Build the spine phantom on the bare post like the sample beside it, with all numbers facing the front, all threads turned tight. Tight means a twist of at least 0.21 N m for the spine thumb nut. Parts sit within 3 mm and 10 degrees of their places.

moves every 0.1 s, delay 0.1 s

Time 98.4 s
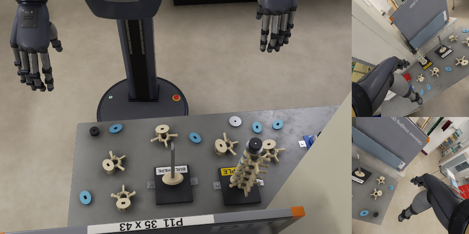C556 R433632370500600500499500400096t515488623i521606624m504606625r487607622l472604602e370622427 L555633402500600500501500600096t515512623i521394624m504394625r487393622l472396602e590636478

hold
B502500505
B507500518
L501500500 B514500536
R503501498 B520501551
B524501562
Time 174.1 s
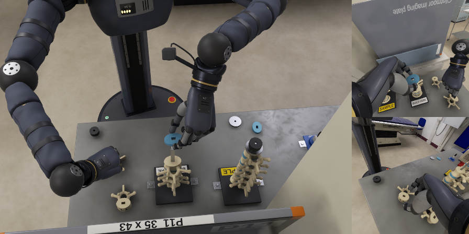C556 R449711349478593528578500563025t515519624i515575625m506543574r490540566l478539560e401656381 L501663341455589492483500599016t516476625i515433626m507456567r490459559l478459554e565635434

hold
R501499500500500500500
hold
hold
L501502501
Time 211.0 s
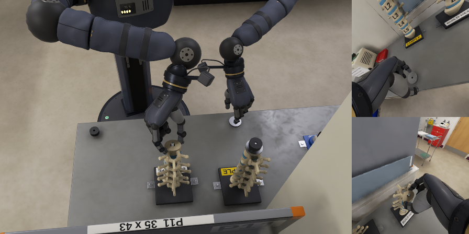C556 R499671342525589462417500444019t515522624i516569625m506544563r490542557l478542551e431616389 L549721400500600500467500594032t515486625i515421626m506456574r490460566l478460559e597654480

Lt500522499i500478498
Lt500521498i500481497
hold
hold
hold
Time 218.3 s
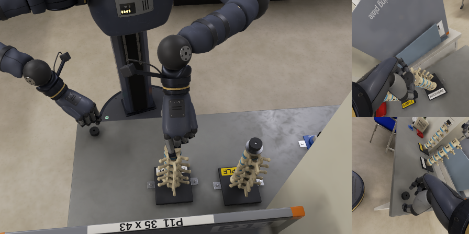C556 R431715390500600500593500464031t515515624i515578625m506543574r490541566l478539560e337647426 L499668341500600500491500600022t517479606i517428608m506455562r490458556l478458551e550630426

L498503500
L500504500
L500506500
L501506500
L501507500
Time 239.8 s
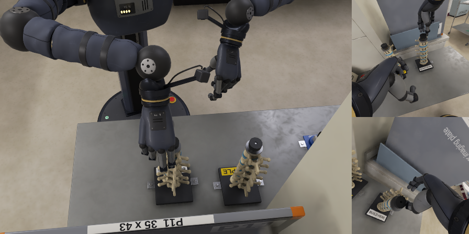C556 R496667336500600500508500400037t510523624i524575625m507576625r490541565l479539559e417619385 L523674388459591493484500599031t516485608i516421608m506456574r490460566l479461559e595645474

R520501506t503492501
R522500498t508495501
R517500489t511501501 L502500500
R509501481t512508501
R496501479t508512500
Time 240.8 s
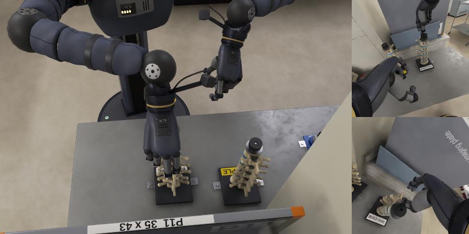C556 R496667331500600500508500400029t521531622i524575625m507576625r490541565l479539559e418619385 L523674388459591493484500599031t516485608i516421608m506456574r490460566l479461559e595645474

R505502521t491488502 L500499501
R516501518t495485502
R522501508t499485502
R524501499t506489502 L503501501
R518500489t511496502
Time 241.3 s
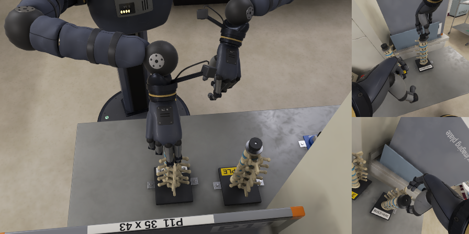C556 R500667337500600500509500400048t503512623i524575625m507576625r490541565l479539559e420619386 L523674388459591493484500599031t516485608i516421608m506456574r490460566l479461559e595645474

R509501481t513505501
R496501479t510511501
R484501482t505514500e492500498 L498500498
R477500492t500514499e481496498 L497499499
R476500502t495511499
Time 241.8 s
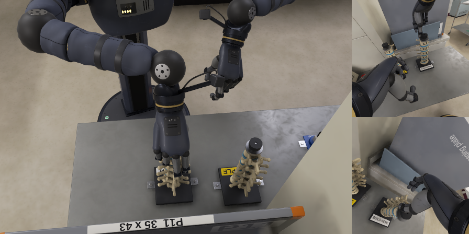C556 R501667330500600500508500400041t528520624i524575625m507576625r490541565l479539559e423620385 L524674388458591493484500599031t516485608i516421608m506456574r490460566l479461559e595645474

R480501512t489503500 L497499500
R489502519t487495501
R502502521t488487502
R515502518t492483502 L502500502
R522501509t497483502 L503500502
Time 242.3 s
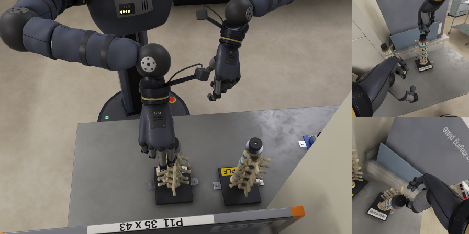C556 R497667336500600500508500400035t507525623i524575625m507576625r490541565l479539559e418619385 L523674388459591493484500599031t516485608i516421608m506456574r490460566l479461559e595645474

R525501500t505487502
R519501489t510495502 L502500500
R509501481t513503502
R495501479t510510501e502502500
R484501482t505514500e490499499
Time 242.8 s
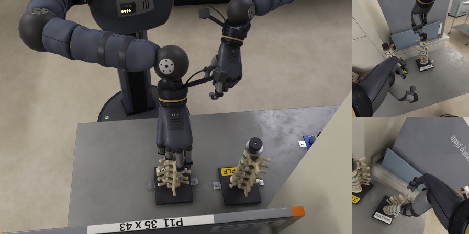C556 R505668333500600501509501400056t516504625i524575625m507576625r490541565l479539559e426621386 L524674389459591493484500599031t516485608i516421608m506456574r490460566l479461559e595645474

R477500491t500516499 L498500499
R475501501t495514499
R479501511t490508500 L496500500
R487502518t488497501 L496499500
R501503521t487488502
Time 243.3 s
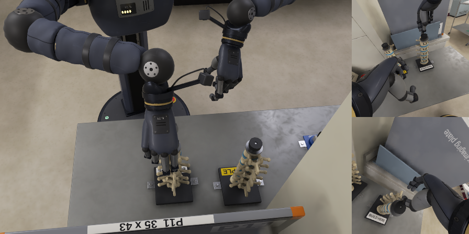C556 R496667333501600500508500400025t522535621i524575625m507576625r490541565l479539559e417619385 L523674388459591493484500599031t516485608i516421608m506456574r490460566l479461559e595645474

R514503519t488483503 L502499502
R523502511t493480503 L503500502
R526502501t501480503 L504500502
R521501491t507487502
R512501483t516497502
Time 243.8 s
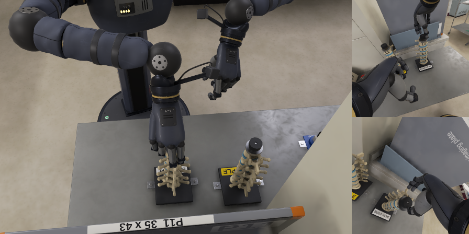C556 R503668336500600500509500400056t499504623i524575625m507576625r490541565l479539559e424620386 L523674389459591493484500599031t516485608i516421608m506456574r490460566l479461559e595645474

R499501480t517508502e503502500
R488501481t518517502e492499499
R480501487t511524500 L499502496
R477502494t503529499
R481502495t496532498
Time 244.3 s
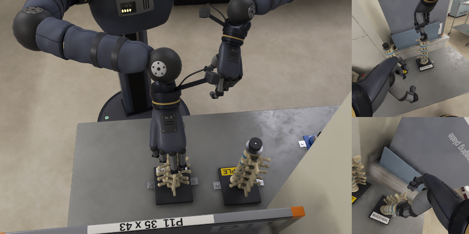C556 R501667333500600501509501400063t527498624i524575625m507576625r490541565l479539559e423620385 L524674389458591493484501599031t516485608i516421608m506456574r490460566l479461559e595645474

R486501493t491533498 L497500497
Rt486535497
R489501489t486536496
Rt483538495
R489501488t483539494
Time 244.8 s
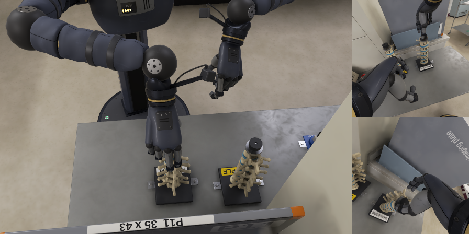C556 R499668334500600501509501400055t532505623i524575625m507576625r490541565l479539559e419620385 L524674389458591493484501599031t516485608i516421608m506456574r490460566l479461559e595645474

R488501495t480541493
R488502502t481542492
R493502503t480539491 L497501496
R500501502t479534491 L498501497
R499501498t480529491
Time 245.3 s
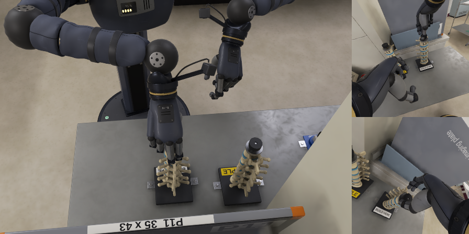C556 R501668340500600501509500400035t522525624i524575625m507576625r490541565l479539559e419619385 L524674389458591493484501599031t516485608i516421608m506456574r490460566l479461559e595645474

R495501493t483524491
Rt485520492
Rt486518492
Rt486516493
Rt486515493
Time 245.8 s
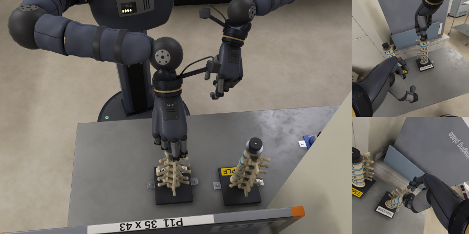C556 R502668341501600501509501400033t516528623i524575625m507576625r490541565l479539559e420619386 L524674389458591493484501599031t516485608i516421608m506456574r490460566l479461559e595645474

R489498490t486513494
R489489491t486512494
R489481492499497500500t486512495e494490503
R490482495499482500500t487513495e481493501
R494493501500465500500t499502500
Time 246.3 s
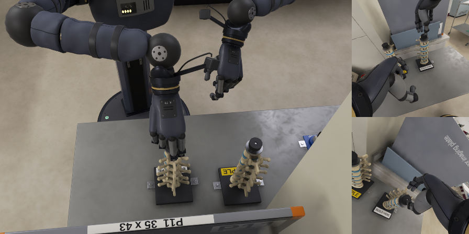C556 R500663339500600500519500402025t502535619i524575625m507576625r490541565l479539559e417617386 L524674388459591493484500599031t516485608i516421608m506456574r490460566l479461559e595645474

R498499507500456500500t510486505
R501500508500454500500t512484505 L501500501
R502499505500454500500t509488503
R501499501500455500500e493520495
R499500499500455500500
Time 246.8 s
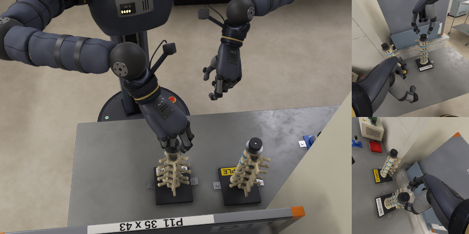C556 R500662341500600500585500447041t514519624i524575625m507576625r490541565l479539559e406627383 L524674389459591493484500599031t516485608i516421608m506456574r490460566l479461559e595645474

R499500499500455500500t501499500
R499501500500455500500
R499500500500455500500 L500500500
R500500500500459500500
R500500500499464500500 L500500500
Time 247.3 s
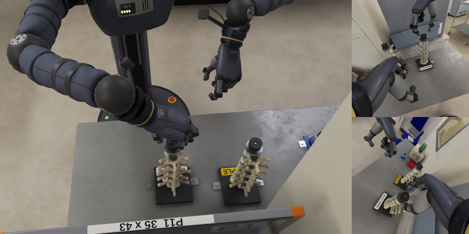C556 R499662341500600501597500524042t515519624i524575625m507576625r490541565l479539559e420635382 L523674388459591493484500599031t516485608i516421608m506456574r490460566l479461559e595645474

R500502500499471500500
R500509501500484500500
R499514500
R498514499
R498510499
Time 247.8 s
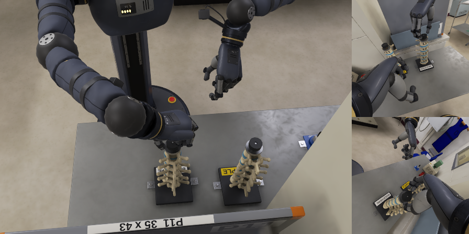C556 R499667341500600500587500549042t515519624i524575625m507576625r490541565l479539559e430636383 L523674388459591493484500599031t516485608i516421608m506456574r490460566l479461559e595645474

hold
hold
hold
hold
R500501500t500506500i500493500m499493500
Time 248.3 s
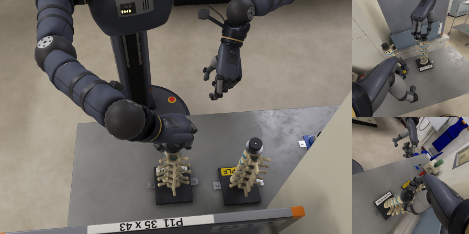C556 R499668341500600500587500549042t515519624i524575625m507576625r490541565l479539559e430637383 L523674389459591493484500599031t516485608i516421608m506456574r490460566l479461559e595645474

Rt500512500i500488500m499488500
R500501500i500488500m500487500
R500500500500502500500t500510500i500494500m500494500e494497500
R500500500500514500500t500505498i499496499m500497498
R499501499500526500500t502522492i498490496m499491495r500500498l500500498
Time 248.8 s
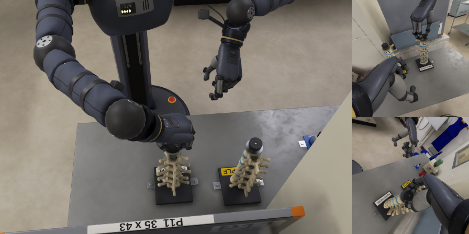C556 R500668341500600500591500541025t514526625i524565626m506566626r490541565l479539559e426637382 L524674389459591493484500599031t516485608i516421608m506456574r490460566l479461559e595645474

R498501499500532500500t505535484i497484493m499483491r500500497l501500497
R499500499500534500500t507538483i497482493m499481491
R500499499500535499500i497480493m499479491r500500497l501501497e468490500
R500499499499534499500r500500497
R500499499499534500500t507537483l500500498
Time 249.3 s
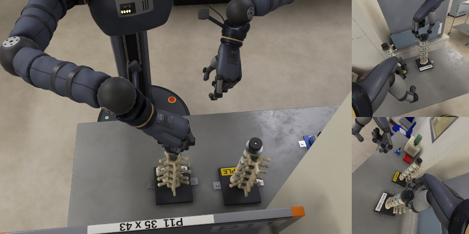C556 R499669341500600500598500482021t513529624i525565625m504565625r490541561l479540555e407635381 L523674389459591493484500599031t516485608i516421608m506456574r490460566l479461559e595646474

R500499499500534500500i496480492r500500497l500500498
R500499499500534500500
R500499499500535500500t509537483m501482492r500501497l500501498
R500499498500535500500e506479505
R499499498500535500500
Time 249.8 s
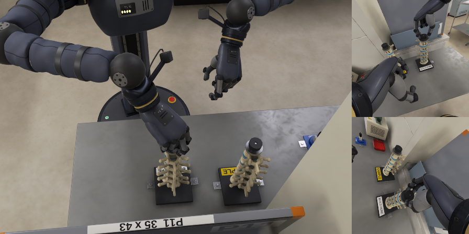C556 R500668342500600500570500429020t512529624i525564625m504564625r490541557l479540552e405625383 L523674389459591493484500599031t516485608i516421608m506456574r490460566l479461559e595645474

R499499498500535500500i496480493r499501499l500501499
R499499498500535500500
R499499499500534500500e525486505
R499500499501535500500
R499499498501535500500t512537482i495480492r500501499
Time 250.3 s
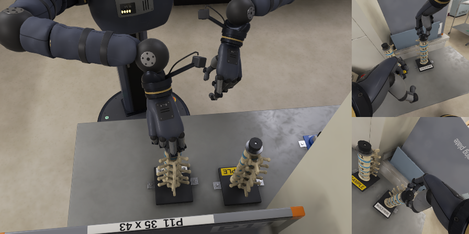C556 R500669342501600500516500401020t510529623i526564625m504564625r490542557l478541552e416618385 L524674389459591493484500599031t516485608i516421608m506456574r490460566l479461559e595645474

R499499499500535500500
R498499499500535501500e533495508
R498499499501535501500
R498499499501535500500t514538482
R498499499500535500500
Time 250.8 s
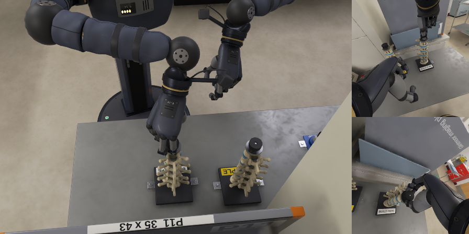C556 R500668341501600500456500410020t511528624i525563625m504564625r490543556l478541551e433618389 L524674389459591493484500599031t516485608i516421608m506456574r490460566l479461559e595645474

R498499500500535500500
R498499500501535500500
R498499500501535500500
R498499500501533501500t515538482
R498499500501522501500
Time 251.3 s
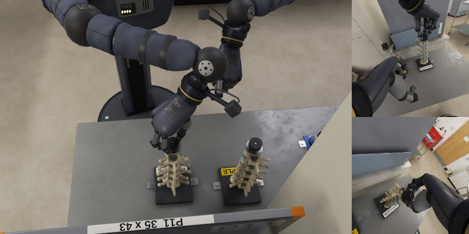C556 R500669341500600499415500447020t510528624i525563625m504564625r490543556l478541551e449623393 L524674388459591493484500599031t516485608i516421608m506456574r490460566l479461559e595645474

Rt516539482i496480492
hold
hold
R499500500500500500500t516539481i495479491
hold
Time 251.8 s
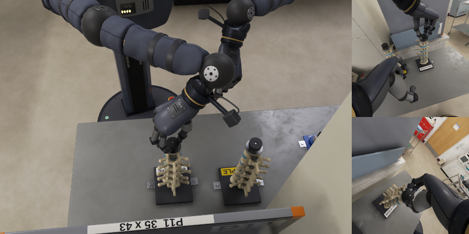C556 R500669341500600500409499458020t511529624i526563625m504564625r490543556l478541551e457627397 L524674389459591493484500599031t516485608i516421608m506456574r490460566l479461559e595645474

hold
hold
Rt511525491i496487495m501489495
R498499500500499499500t502504499i499498499m500498499
Rt500499500i500501500m500501500
Rt500498500i500502500m499502500
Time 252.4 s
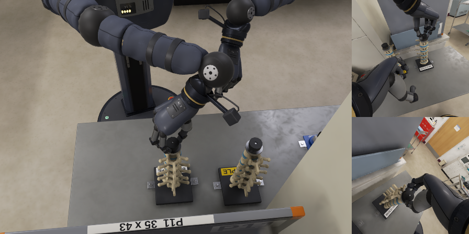C556 R500668341500600499410500456023t511526624i526564625m505565625r490543556l478541551e455626396 L524674388459591493484500599031t516485608i516421608m506456574r490460566l479461559e595645474

Rt501498500i500504500m500504500
R500500501501499500500t502496500i500507500m500506500r500499501l500499501
R500501501501492500500t503492500i499510500m501509500r500498504l500499504
R500501500501483500500t503493500i498508500l500499503e478497487
R500500500500471500500t502497500m501504500r500499506l501498504
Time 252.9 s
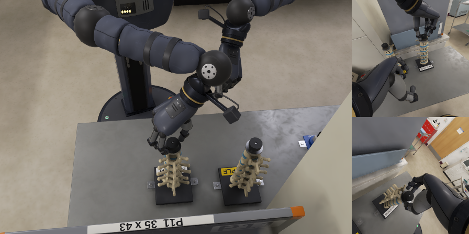C556 R499668341500600500416500446041t513518624i525574625m505574625r490541559l478540554e450625394 L524674388459591493484500599031t516485608i516421608m506456574r490460566l479461559e595645474

R500500500500459500500m501501500l501499504e454486483
R499499500500451500500t501501500r500500504l501499504
R499499501500448500500r500500502
R500500501501446499500r500500502l500500502
R500500501501445499500
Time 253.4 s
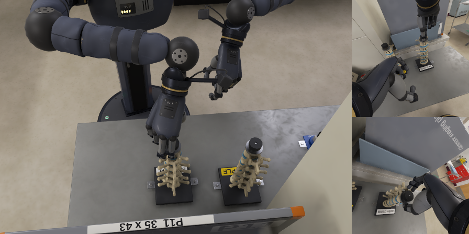C556 R500668341500600500488500401042t515518624i524575625m506575625r490541565l479539559e424621385 L523674389459591493484500599031t516485608i516421608m506456574r490460566l479461559e595645474

R500500500500446500500i499500500
R500500500500448500500r500500501e462516494
R500501500500453499500
R500501500500461499500
R500501500500472499500
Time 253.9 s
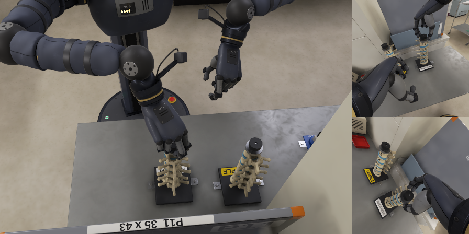C556 R499668341500600499570500428042t515518624i523575625m506575625r490541566l478539560e406629382 L523674388459591493484500599031t516485608i516421608m506456574r490460566l479461559e595645474

R500500500501481500500e497506499
R500500500501490500500
hold
R500500500
hold
Rt500503500i500497500m500496500
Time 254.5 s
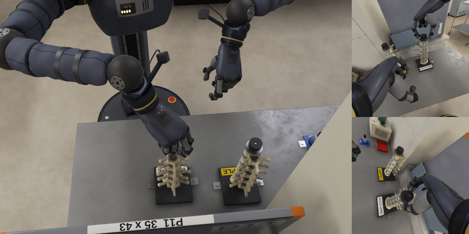C556 R500668341500600500581500442042t515518624i523575625m506575625r490541566l478539560e405631382 L523674389459591493484500599031t516485608i516421608m506456574r490460566l479461559e595645474

Rt500511500i500489500m500488500
Rt500511500
Rt500510500i500489500m500489500
Rt500497500i500499500m501500500
Rt502513496i499494498m500493497r500500499l501500499
Rt503529489i498488495m499487493r500500497l501500497
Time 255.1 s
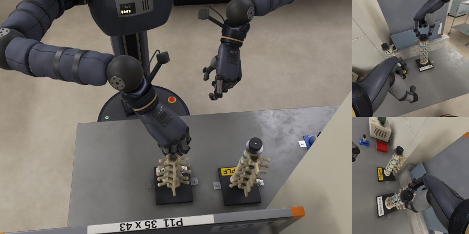C556 R500668341500600500581500442027t515524625i524566626m506565626r490541566l478539560e405631382 L523674388459591493484500599031t516485608i516421608m506456574r490460566l479461559e595645474

Rt505540483i498482494m499481491
Ri498482494r500500497
Ri497481493m499481491r500500497l501501497
R501499501500502500500t506534486i497483494m499482492
R500499501500512500500t505527491i497487496m499486495r500500497
